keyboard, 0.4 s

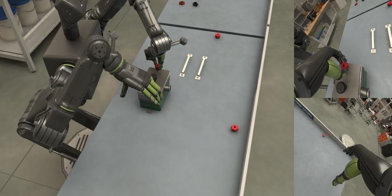R -70 736 729, 0 100 0, 99 0 -16, 96, tips 15 -12 123, 21 106 124, 4 106 125, -13 107 122, -28 104 102. L -10 940 1119, 1 100 1, 27 1 -96, 21, tips 16 -29 124, 24 -64 125, 5 -67 125, -10 -43 56, -22 -42 51. Base. Camera 1092, -5 72 70, 100 7 0

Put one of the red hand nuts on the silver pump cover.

L> f9 x15
